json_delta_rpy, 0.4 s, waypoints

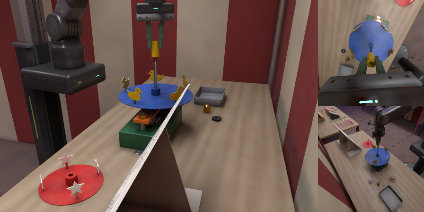R 586 -161 294, 0 0 -100, -87 -50 0, 23. Base. Camera 959 -911 426, -40 83 -38, 90 43 -1

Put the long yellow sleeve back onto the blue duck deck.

{"arm": {"position": {"x": 0.2, "y": 0.4, "z": -44.0}, "grip": 0.00}, "base": {"forward": 0.0, "left": 0.1, "turn_left": 0.0}}
